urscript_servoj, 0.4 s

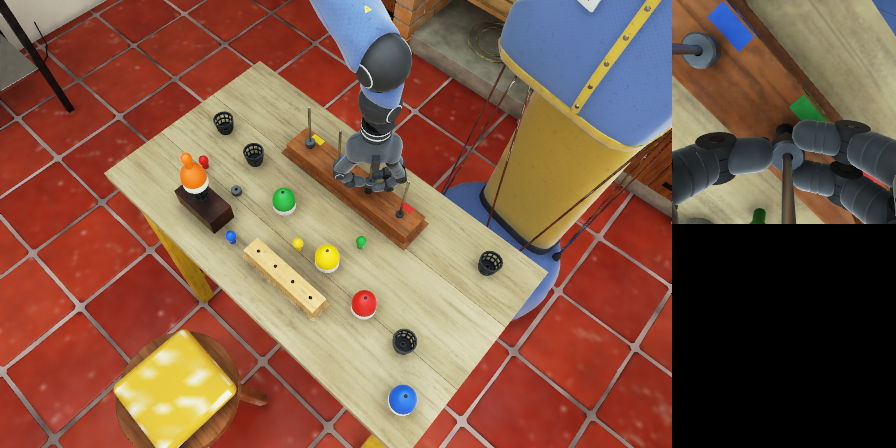R joints 104 33 -119 130 -67 -4 37, 550 -128 65, 0 0 -100, -83 56 0, 11, tips 0 -19 158, 15 15 160, -15 16 160. Torso joints 734. Base. Camera 981 293 992, -30 -36 -88, -80 60 2
servoj([1.8103, 0.5774, -2.0728, 2.2686, -1.1644, -0.0753, 0.6525])
rq_move(236)
set_thumb([0.000, -0.019, 0.158])
set_index([0.015, 0.015, 0.160])
set_middle([-0.015, 0.016, 0.160])
set_torso([0.734])
set_base([0.000, 0.000, 0.0000])

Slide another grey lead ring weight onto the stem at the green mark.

servoj([1.8112, 0.5785, -2.0722, 2.2704, -1.1639, -0.0767, 0.6532])
rq_move(223)
set_thumb([0.000, -0.022, 0.158])
set_index([0.015, 0.019, 0.159])
set_middle([-0.015, 0.020, 0.160])
set_base([0.000, 0.000, 0.0001])
